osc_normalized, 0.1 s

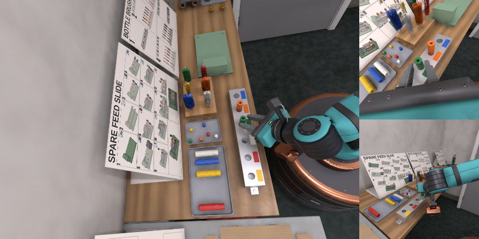R 520 -102 82, 38 -67 -64, -87 -50 1, 29. Camera 709 144 731, 3 -46 -89, -94 29 -18

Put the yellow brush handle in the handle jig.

[0.007, 0.035, 0.028, 0.023, 0.014, 0.029, 0.47]
